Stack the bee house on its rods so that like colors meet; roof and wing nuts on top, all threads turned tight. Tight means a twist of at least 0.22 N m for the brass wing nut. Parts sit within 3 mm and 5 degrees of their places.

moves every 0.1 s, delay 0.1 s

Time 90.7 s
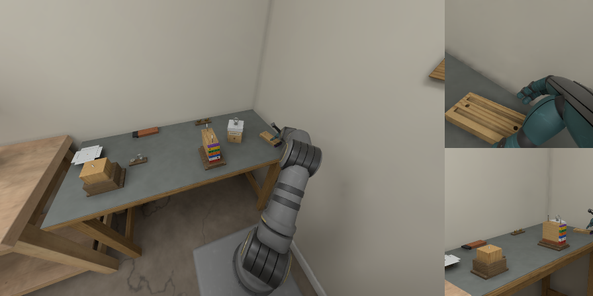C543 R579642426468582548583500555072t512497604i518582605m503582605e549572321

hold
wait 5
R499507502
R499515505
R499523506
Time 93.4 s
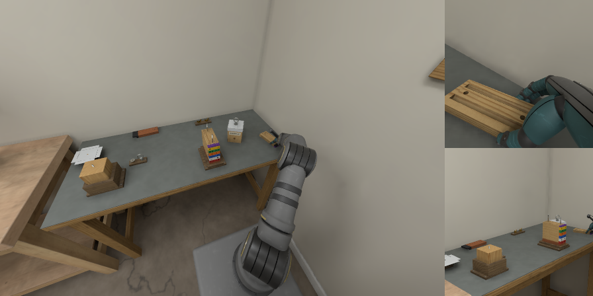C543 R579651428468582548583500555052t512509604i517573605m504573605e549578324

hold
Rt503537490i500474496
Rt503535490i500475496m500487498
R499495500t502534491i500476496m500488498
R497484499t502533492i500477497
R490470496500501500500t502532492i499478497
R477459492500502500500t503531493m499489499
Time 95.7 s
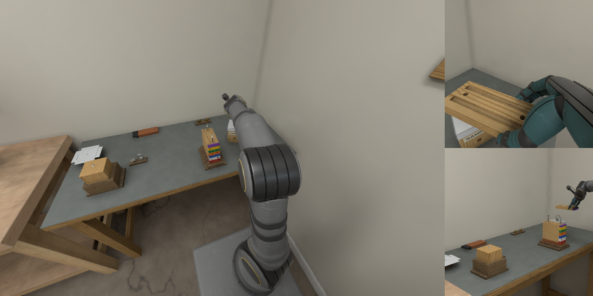C543 R512594404478581554592500538052t511509604i518573605m504573605e514548290

R436495477500504500500
R446498480500503500500
R461499485500502501500
R478500492
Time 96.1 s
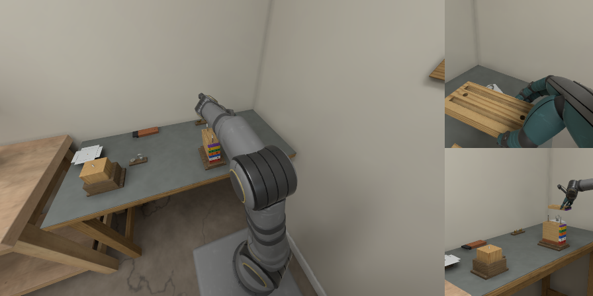C543 R495593398480581555594499535052t511509604i518573605m504573605e511548289

hold
R497500499
Rt504533492
hold
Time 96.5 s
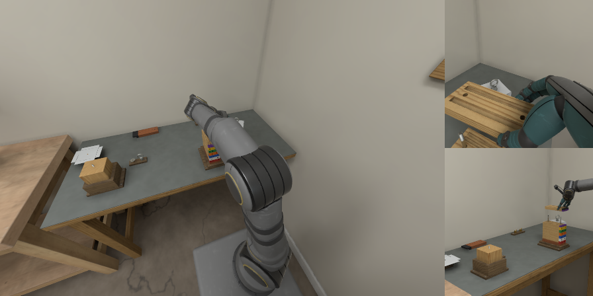C543 R491593396480581555594500534052t511509604i518573605m504573605e510548289

hold
hold
R502500501
hold
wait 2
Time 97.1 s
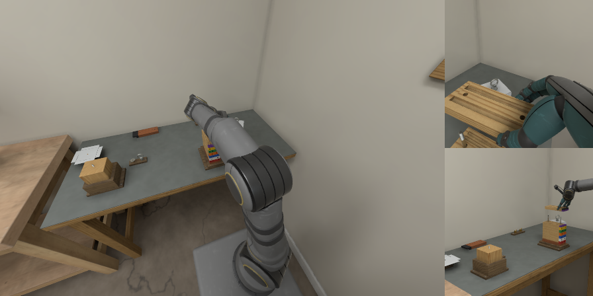C543 R491593396480581555594500534052t512509604i518573605m504573605e510548289

hold
R492502494501501500500
R484505487501502501500
R479510484502502501500
R482514485
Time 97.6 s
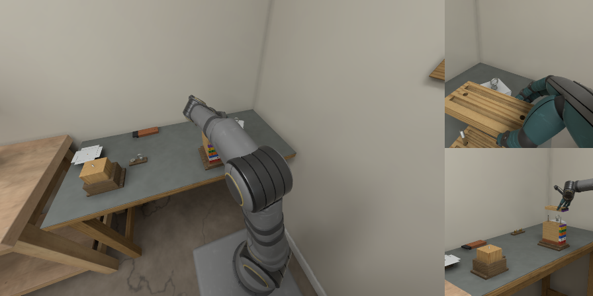C543 R488594394480581556594500533052t512509604i518573605m504573605e510548288

R488518490t504534491
R494519495
R497515498
R500511500
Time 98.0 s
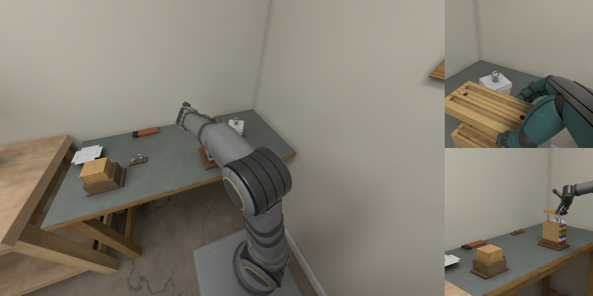C543 R484599391481580557595500532052t512509604i518573605m504573605e509548288

R500506500
R501505500
R501505500
R501505500
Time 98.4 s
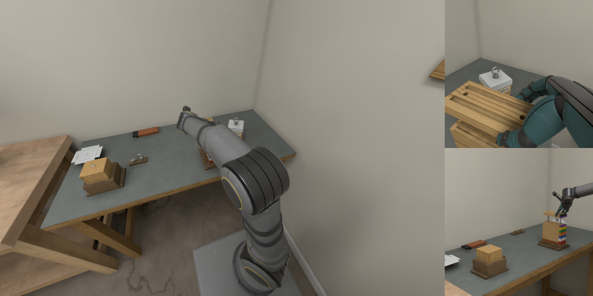C543 R484601391480580557595500532052t512509604i518573605m504573605e509548288

R501505501
R501504501
hold
hold
